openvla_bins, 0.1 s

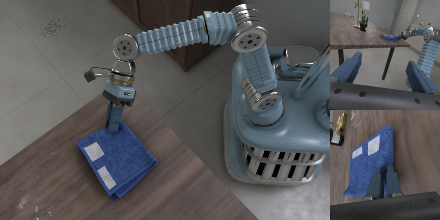R -152 45 869, -23 95 20, -55 -30 78, 12. L 634 28 729, -99 17 0, -16 -91 39, 94. Camera 1575, 0 -44 -90

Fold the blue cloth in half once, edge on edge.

128 128 128 128 128 128 27 128 128 128 128 128 128 255
